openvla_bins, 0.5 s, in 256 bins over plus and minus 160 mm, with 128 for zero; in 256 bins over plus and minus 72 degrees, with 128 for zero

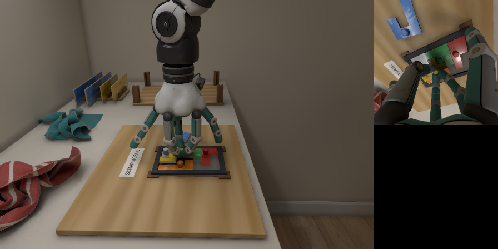R -12 51 571, 2 91 40, 16 40 -90, 7, tips 0 -11 146, 89 -29 145, 7 10 146, -7 10 146, -100 -32 140. Camera 322, -2 -91 -40

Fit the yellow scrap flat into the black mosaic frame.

128 134 130 128 128 128 0 128 128 128 128 128 128 128 128 128 128 128 128 128 128 128
